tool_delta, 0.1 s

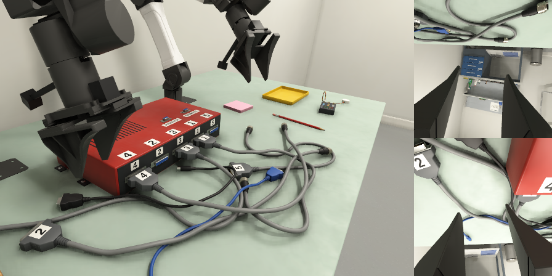R -170 233 367, 33 94 -14, 35 1 94, 55. L 145 181 750, 41 63 -66, 86 -2 51, 57. Camera 334, 2 44 90, 100 -5 0

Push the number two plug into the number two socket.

R517473507499500496499 L500500500500500500499
